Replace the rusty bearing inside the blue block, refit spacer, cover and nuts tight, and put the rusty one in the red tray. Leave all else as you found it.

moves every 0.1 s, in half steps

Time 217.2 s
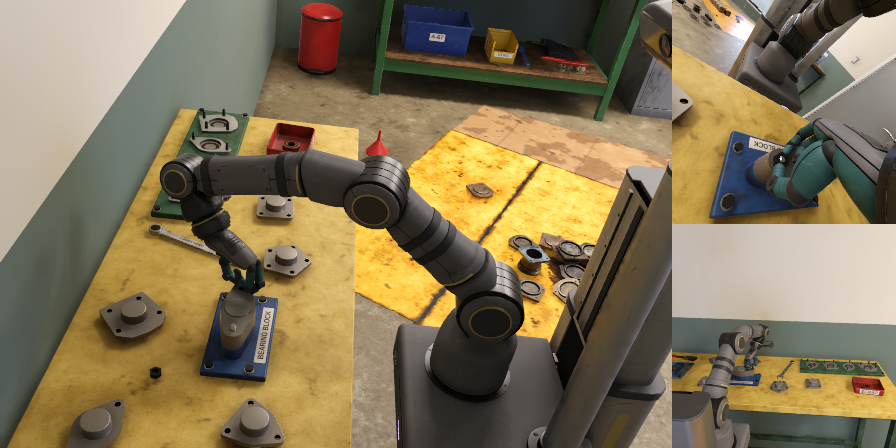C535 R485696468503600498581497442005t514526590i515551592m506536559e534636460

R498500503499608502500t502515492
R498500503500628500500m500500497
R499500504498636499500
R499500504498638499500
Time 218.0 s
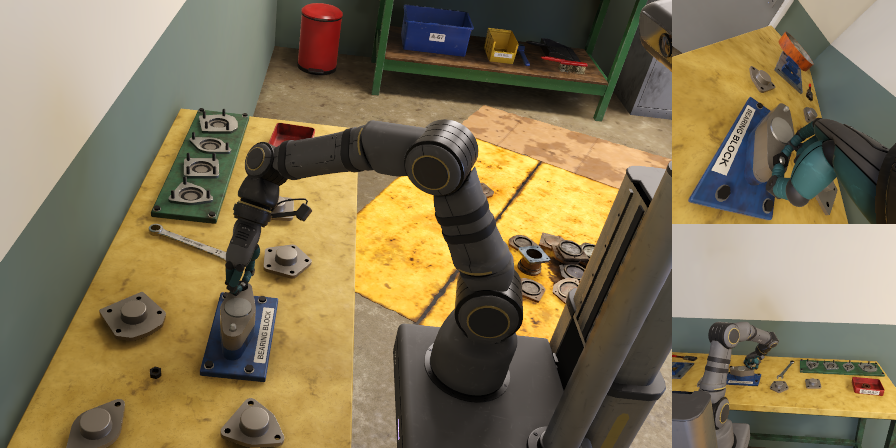C535 R484696469498600497454497411005t515526590i515551592m506536554e557618460

R503500502498634499500
R505500503498630499500
R506502502500618500500
R506502502500600500500
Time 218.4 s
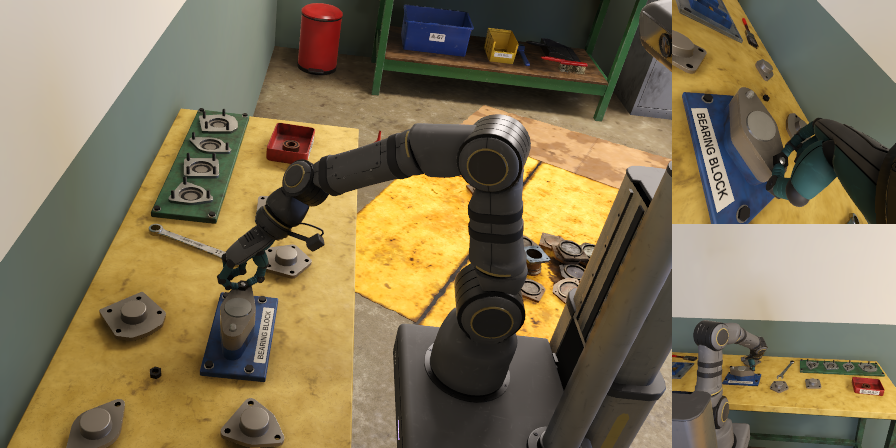C535 R484696469497600499406497466006t515526590i515551592m506537553e573613455

R506500499500582500500
R506500499500568500500
R504500498500562500500
R504500498499558502500
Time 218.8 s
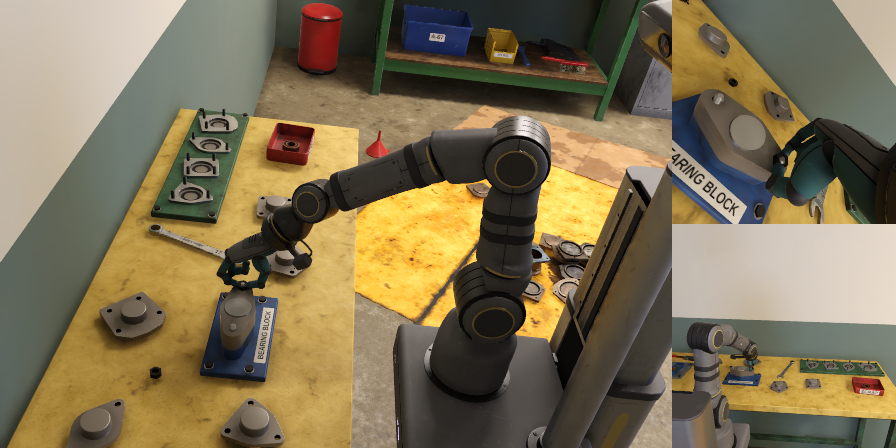C535 R485696469497600500400497509006t515526590i515551592m506537553e579612454

R504500498499558502500
R502500497502560501500
R502502497502566501500
R502500497502574501500
